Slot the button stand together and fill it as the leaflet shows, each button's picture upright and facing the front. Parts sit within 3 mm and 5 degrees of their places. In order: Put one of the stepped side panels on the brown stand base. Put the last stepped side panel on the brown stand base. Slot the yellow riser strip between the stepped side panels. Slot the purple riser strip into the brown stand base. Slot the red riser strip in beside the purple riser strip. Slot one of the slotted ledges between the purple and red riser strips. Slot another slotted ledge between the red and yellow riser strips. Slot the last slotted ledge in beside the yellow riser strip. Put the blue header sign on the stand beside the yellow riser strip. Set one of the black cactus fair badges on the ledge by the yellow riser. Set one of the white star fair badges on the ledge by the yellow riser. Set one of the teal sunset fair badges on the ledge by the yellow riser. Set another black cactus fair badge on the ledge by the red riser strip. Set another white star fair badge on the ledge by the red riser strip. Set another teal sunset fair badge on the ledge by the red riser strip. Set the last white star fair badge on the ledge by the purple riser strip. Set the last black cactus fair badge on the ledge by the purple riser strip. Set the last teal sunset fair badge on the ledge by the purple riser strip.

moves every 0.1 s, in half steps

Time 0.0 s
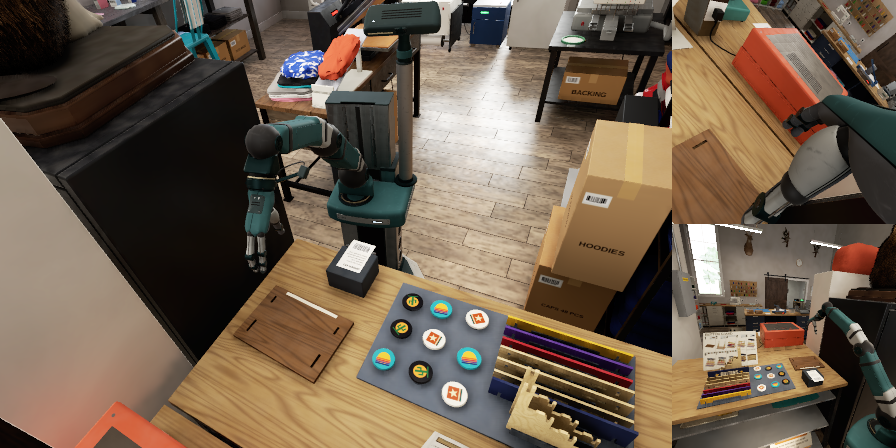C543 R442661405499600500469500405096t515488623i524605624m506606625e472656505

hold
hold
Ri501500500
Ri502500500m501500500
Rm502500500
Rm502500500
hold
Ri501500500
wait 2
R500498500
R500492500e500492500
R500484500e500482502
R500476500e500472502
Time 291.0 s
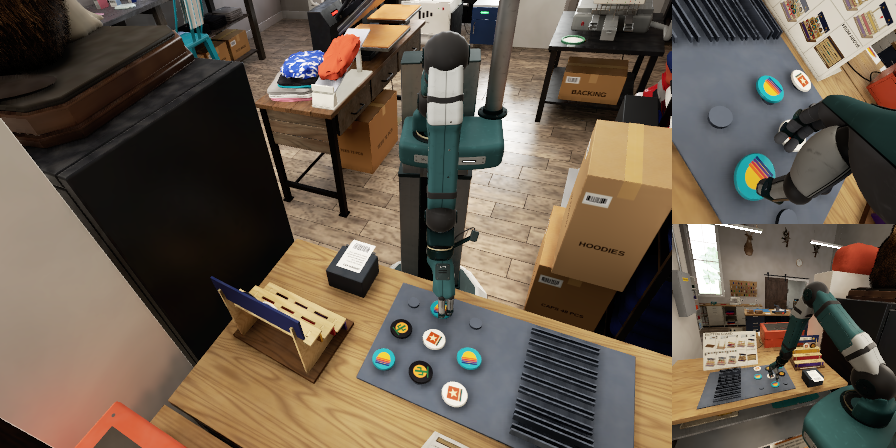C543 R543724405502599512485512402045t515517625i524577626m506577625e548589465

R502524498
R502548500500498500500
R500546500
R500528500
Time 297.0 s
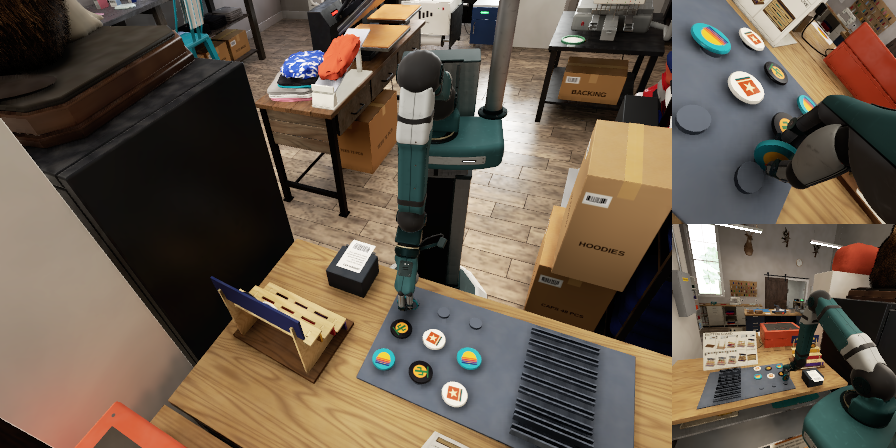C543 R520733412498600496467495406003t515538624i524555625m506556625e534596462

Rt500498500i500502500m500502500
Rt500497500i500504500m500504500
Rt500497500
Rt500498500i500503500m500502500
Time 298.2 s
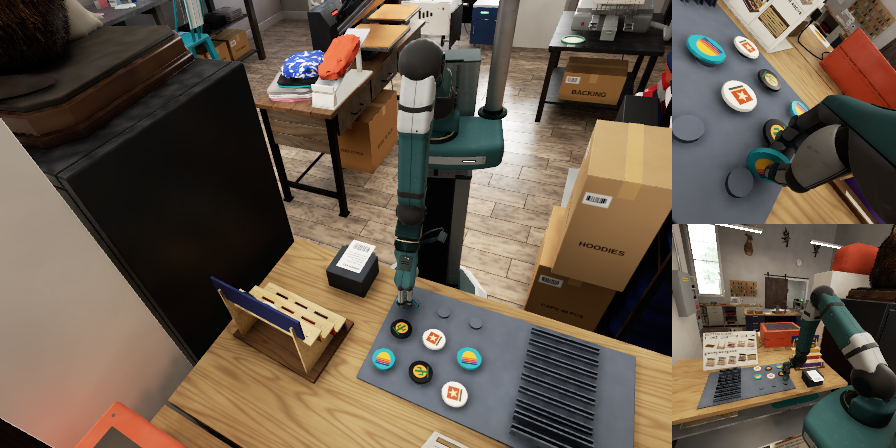C543 R520727412498600495467495406011t515534624i524560625m506560625e535591466

hold
R500500500
hold
Rt500505500i500495500m500495500
hold
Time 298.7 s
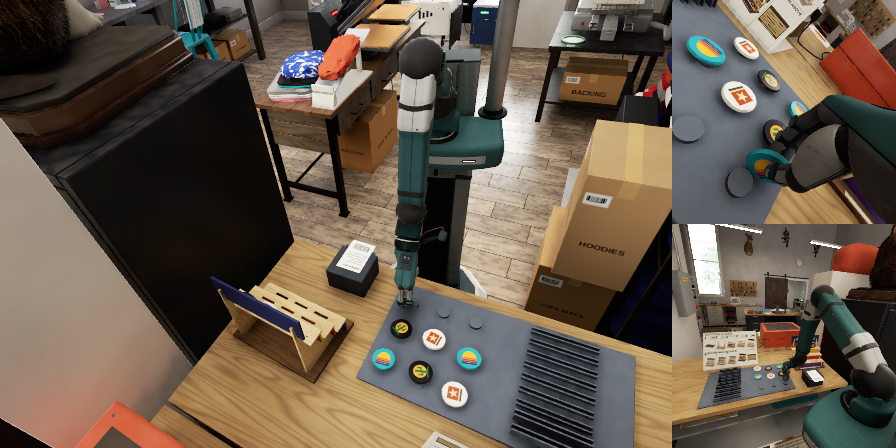C543 R520726412498600496467495406010t515535624i524559626m507559625e535591466

Rt500505500i500495500m500495500
Rt499500500i500494500m500495500
Rt500504498i499498499m500499499
Rt501509497i499497498m500498498
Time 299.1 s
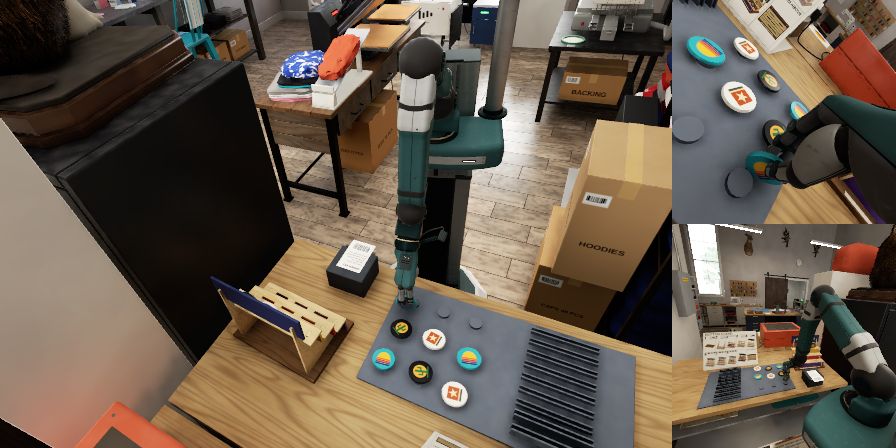C543 R520726412498600496467495406004t515536625i524554626m507555626e535591466

Rt501514496i498497498m499497498
Rt501512496m499496498
Rt501510497i499495498m499495498
Ri499494498
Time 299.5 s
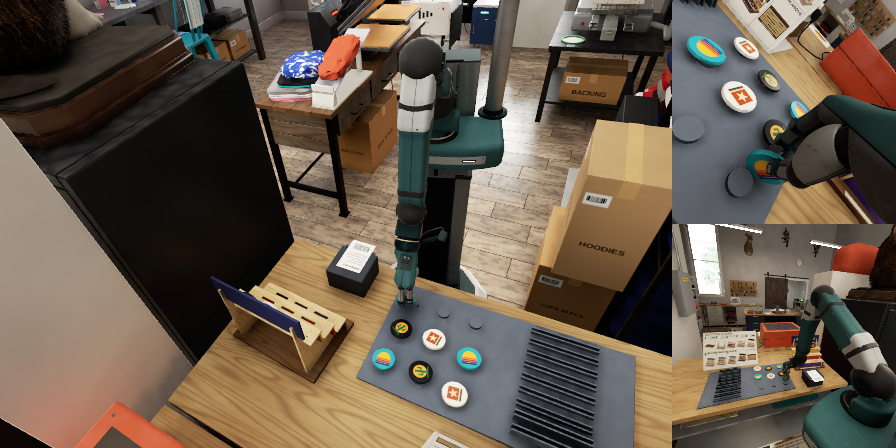C543 R520726412498600496467495406002t515539624i524556626m506556625e535591466

hold
hold
R505500497498500500500t501508497i499495498
R507500493498498502500m500496498
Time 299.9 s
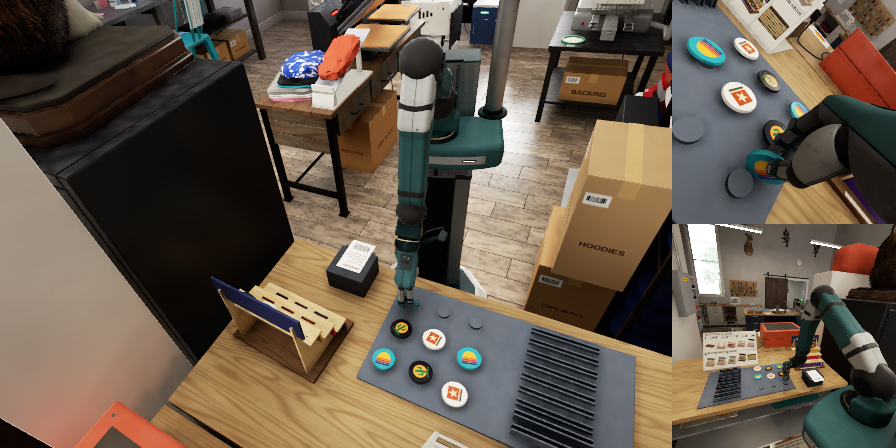C543 R520726411499600495467495406002t515539624i524556626m506556625e535591466

R505506497498498502500t501507497i499496498
R502514498t501507498
R500520500i499497499m500497499
R498522502
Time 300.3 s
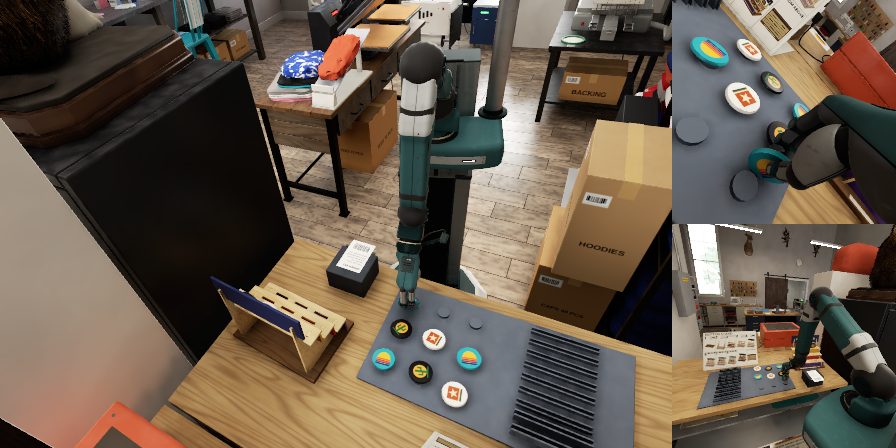C543 R521729411498600494468494406003t515538624i524555625m506555625e535593464

R489514504500502500500
R480508507500506500500t500506498
R478506508500506500500
R478506508500506500500
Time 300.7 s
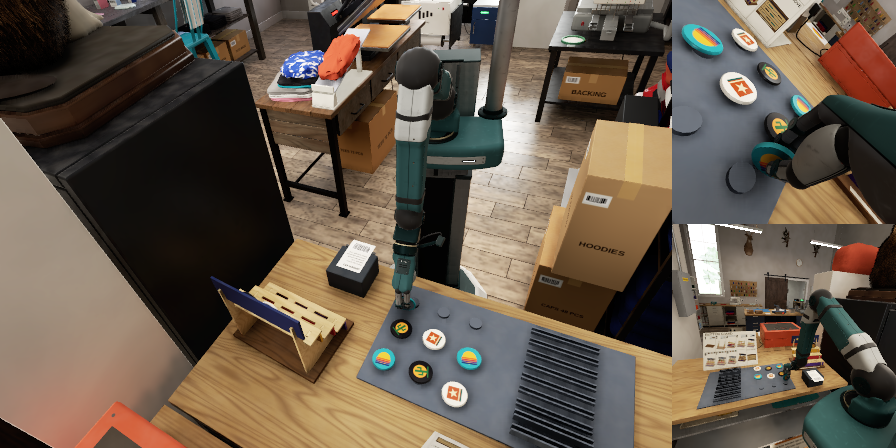C543 R518731412498600494465494407003t515538624i523556625m506556625e533595463

R478506508500506500500
R478506508500504500500
R480508507500504500500
R482508507500504500500
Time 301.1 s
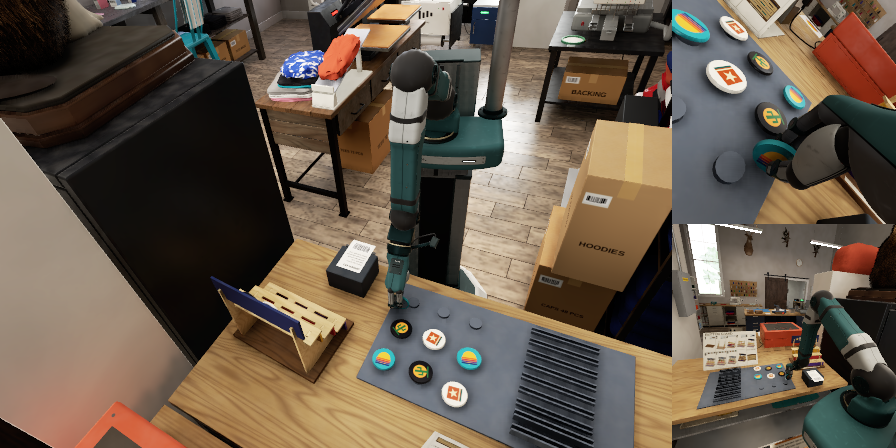C543 R513732414498600494461494408003t515538624i523556625m506556625e530596464

R489504506
hold
hold
hold
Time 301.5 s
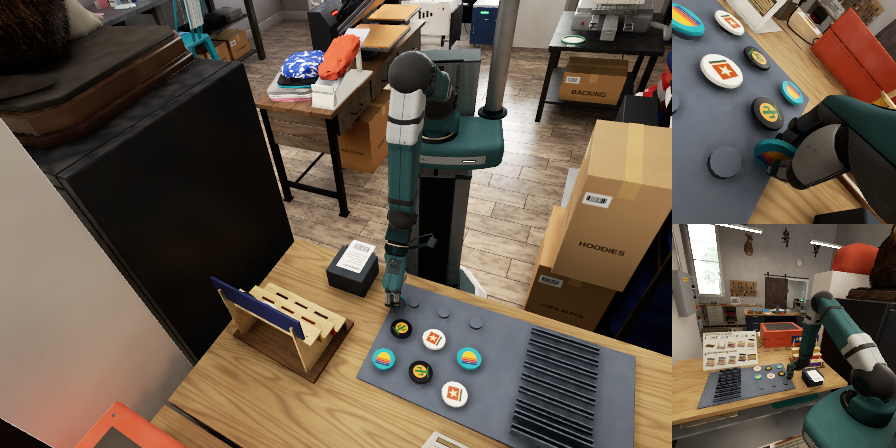C543 R512733414498600494460494408003t515538624i523556625m506556625e529596464

hold
Rt501504499i500498500m500498499
Rt500501500i500499500m500499500
Rt500499500i500501500m500501500
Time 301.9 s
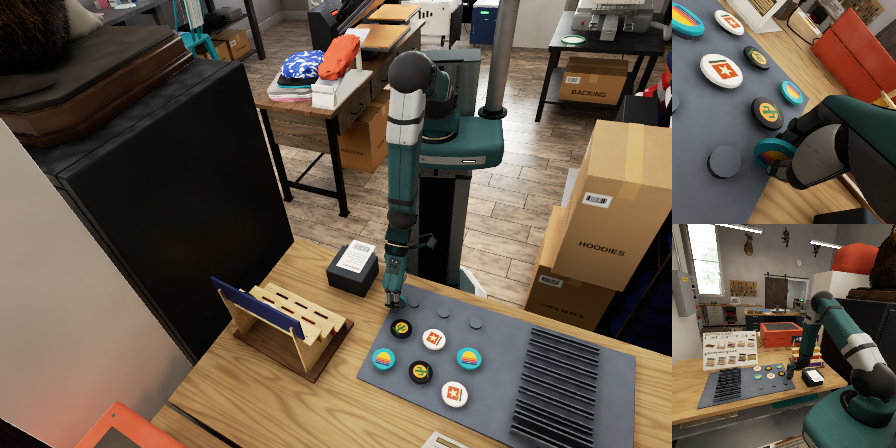C543 R512733414498600494460494408003t515538624i524556626m506556625e529596464

Rt500497500i500503500m500503500
Rm500503500
hold
Rt500499500i500502500m500502500
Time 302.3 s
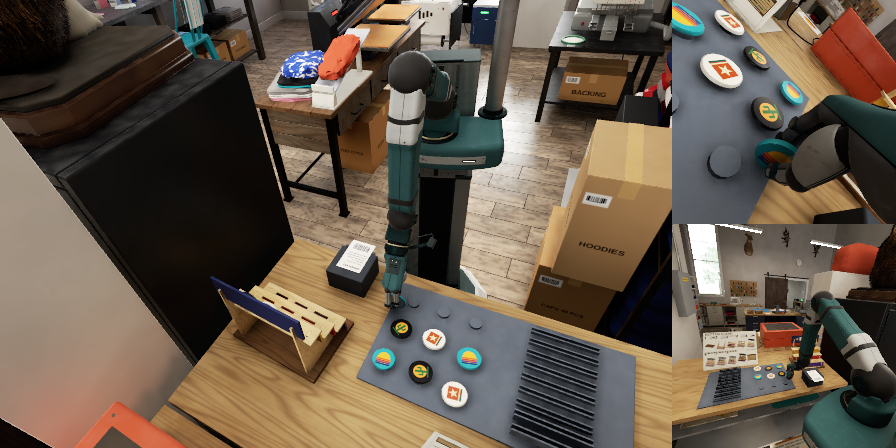C543 R512733414498600494460494408009t515535624i524559626m507559626e529596464

Rt500499500
R500498500
R500488500t500499500
R500476498
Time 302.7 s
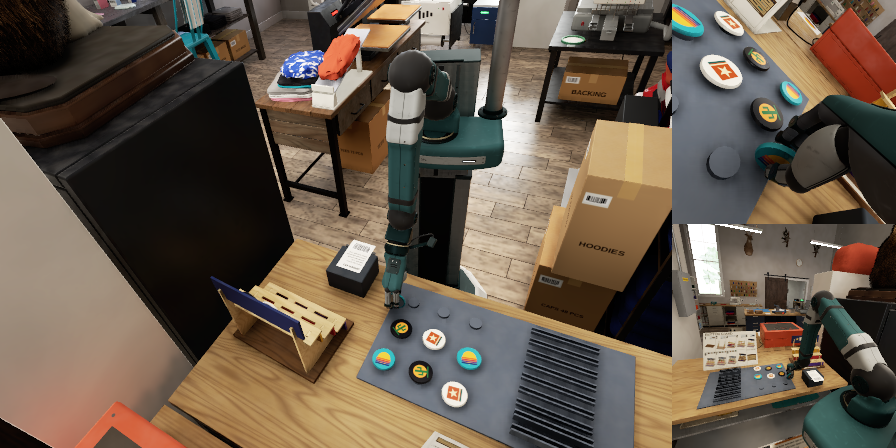C543 R512732414498600494460494408011t515534624i524560626m507560625e530595464

R500470498
R502472500
R502484500
R500496500
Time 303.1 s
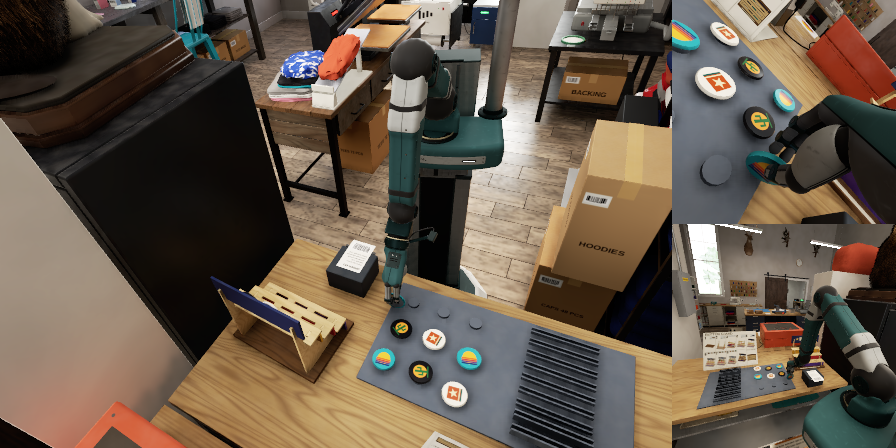C543 R512727414498600494460494408011t515534624i524560626m507560625e531591467

hold
hold
Rt500504500i500494500m500495500
hold
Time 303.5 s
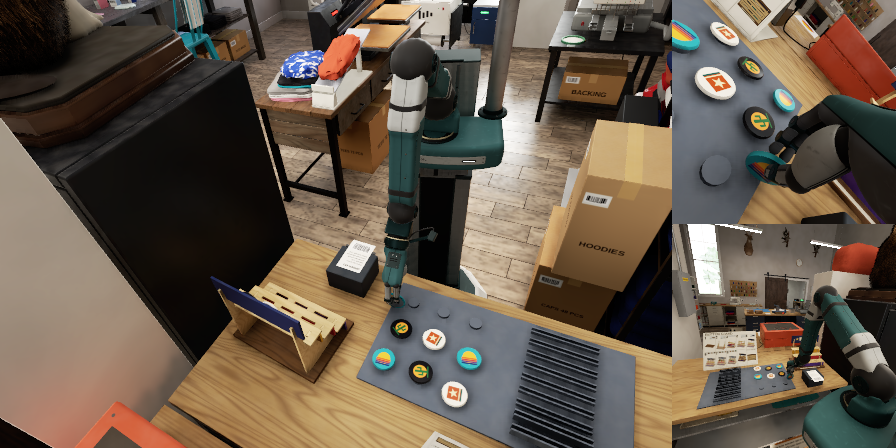C543 R512727414498600494460494408010t515534624i524559626m507559625e531591467

Rt500504500i500494500m500495500
Ri500494499m500494499
Ri500497499m500498499
Rt501507497i499497498m500498498
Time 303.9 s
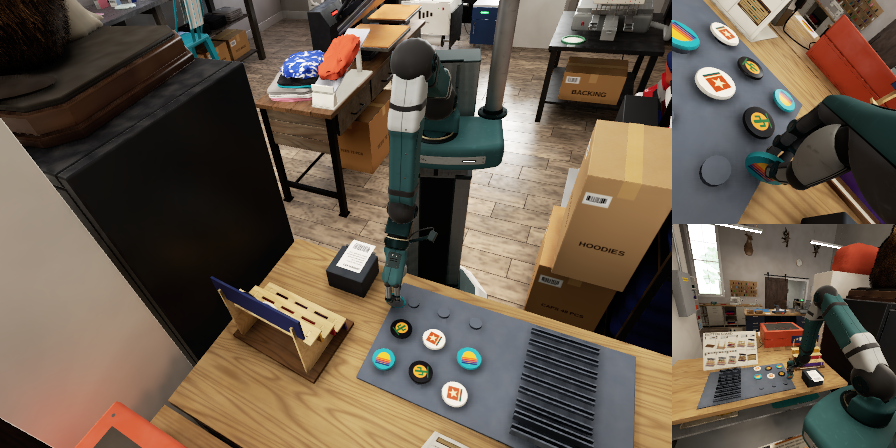C543 R512726414498600494460494408003t515535625i524553626m507554626e531591467

Rt502512496i499496498m499497498
Rm499496498
Ri499495498
Rm500495498
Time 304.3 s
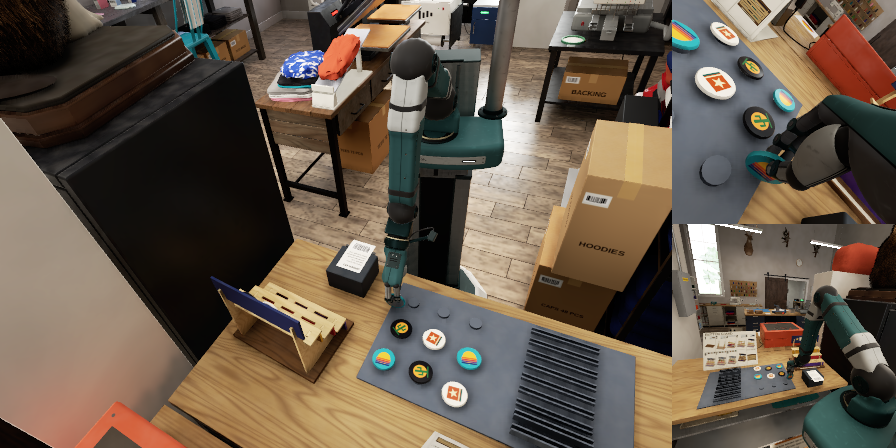C543 R512727414498600494460494408002t515538624i524554625m506555625e531591467

hold
hold
R477470490498502502500t501508497m499496498
R453440479497506504500t501508498
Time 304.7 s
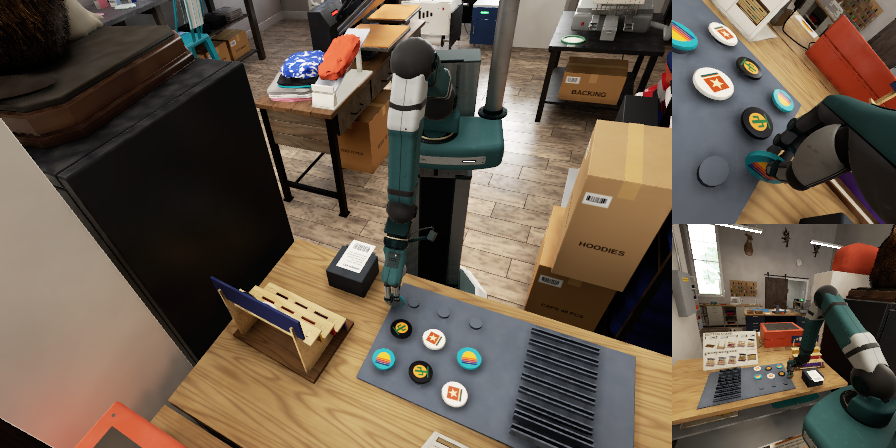C543 R510724413497600494460493409002t515537624i524554625m507555625e531590469

R438434472495508503500t501507498i499496499
R429442467495508505500m500497499
R423446465495508505500t501507498
R423446465495508505500
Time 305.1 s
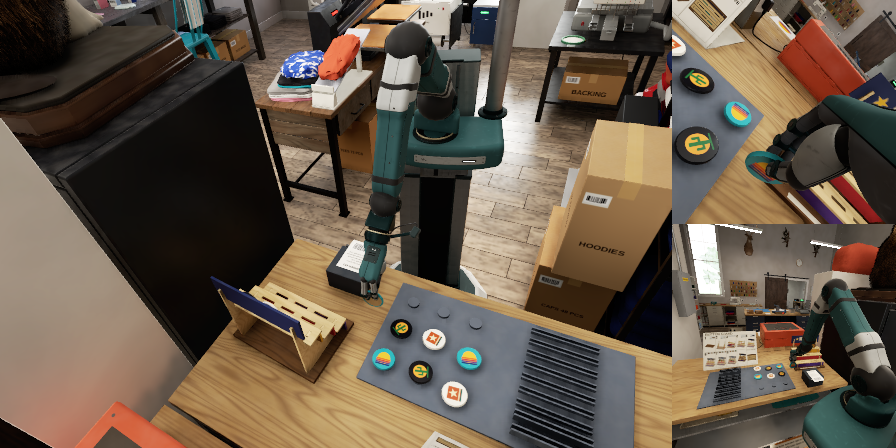C543 R495711406493599490455488412003t515537624i524554626m506555625e529584476

R423448465495508507500
R419452465495506507500i499497499
R417456462495506507500
R415460462495506507500t501506498
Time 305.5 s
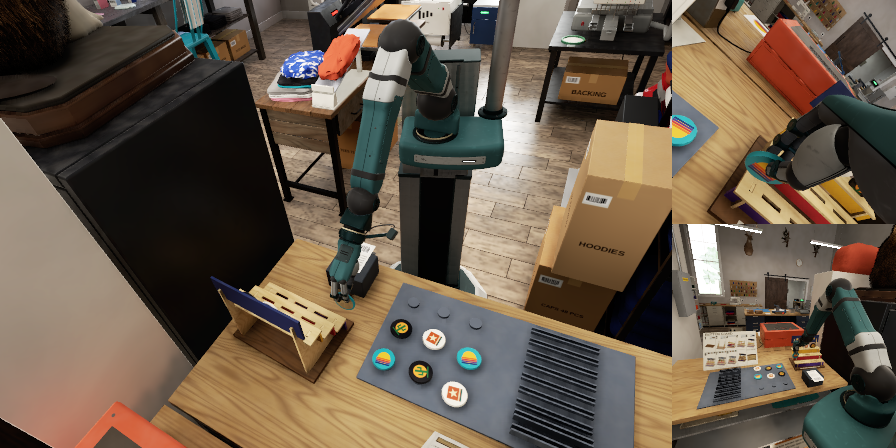C543 R478700398488598487451483415003t515537624i524554626m506555625e525584478

R415464462495506507500
R415466462495506507500
R413468462495506507500
R419472465495504507500
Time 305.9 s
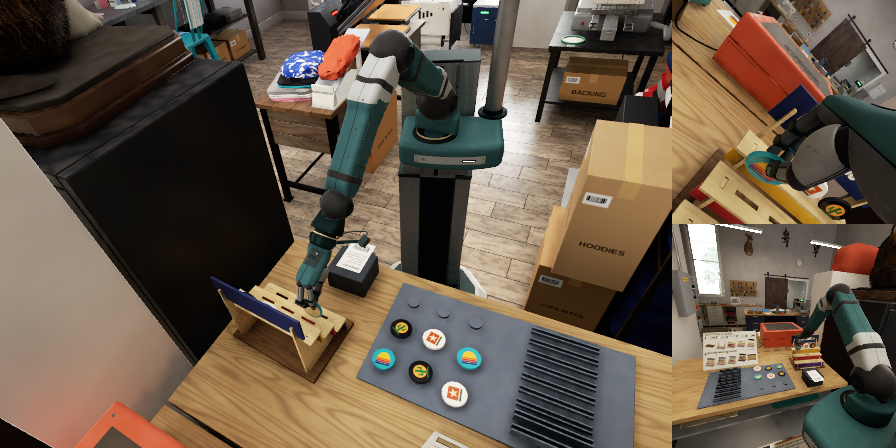C543 R459692389483597485448478418003t515537624i524554626m506555625e519589476

R442490475497504508500
R466510486
R485518495
R496514499498500502500
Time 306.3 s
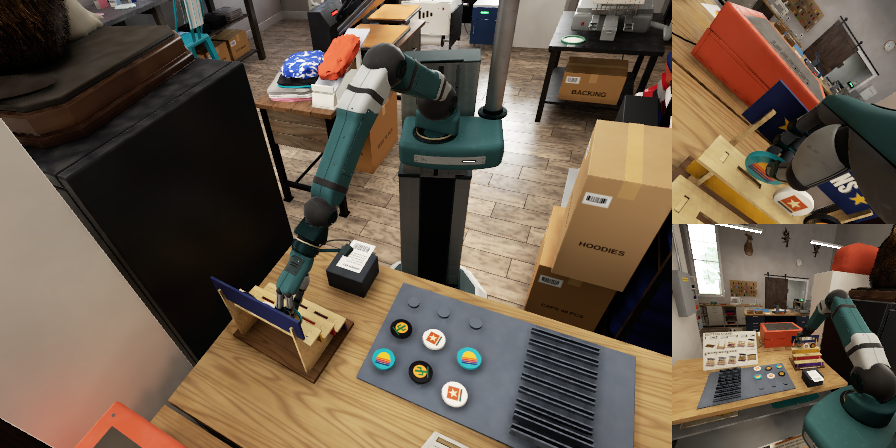C543 R450693385480597484447475419003t515537624i524554626m506555625e515594474

R500508502
hold
hold
R500502500498500502500
